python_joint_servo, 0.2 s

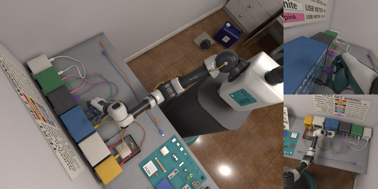R joints 39 18 58 -27 -74 101, 600 -515 84, 40 -11 -91, -15 -99 5, 7, tips 18 31 107, 18 62 108, 7 45 63, -10 43 56, -22 42 51. Torso joints 334. Base. Camera 688 -299 1118, -34 -8 -94, -67 72 18
arm.servo_j([0.685, 0.313, 1.009, -0.473, -1.295, 1.760])
arm.gripper.move(0.007)
arm.move_thumb(0.018, 0.031, 0.107)
arm.move_index(0.018, 0.062, 0.108)
arm.move_middle(0.007, 0.045, 0.063)
arm.move_ring(-0.010, 0.043, 0.056)
arm.move_little(-0.022, 0.042, 0.051)
torso.move(0.334)
base.move(0.000, 0.000, 0.000)

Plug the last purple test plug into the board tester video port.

arm.servo_j([0.718, 0.306, 0.952, -0.487, -1.267, 1.769])
arm.gripper.move(0.000)
arm.move_thumb(0.018, 0.040, 0.102)
arm.move_index(0.020, 0.051, 0.102)
arm.move_middle(0.007, 0.045, 0.062)
arm.move_ring(-0.011, 0.043, 0.056)
arm.move_little(-0.022, 0.042, 0.050)
